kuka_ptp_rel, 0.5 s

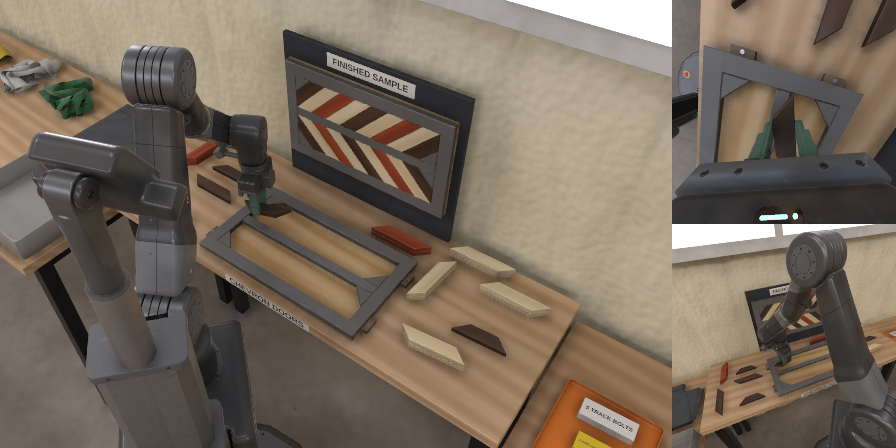R joints 21 35 97 0 48 -83, 451 -216 79, 0 0 -100, 88 -47 0, 30. Torso joints 478. Base. Camera -690 -170 1124, 70 -15 -70, -21 -98 -1

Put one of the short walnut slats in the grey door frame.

PTP_REL {A1 15.96, A2 -1.65, A3 2.75, A4 0.57, A5 -1.28, A6 -25.75}
GRIP(20.5)
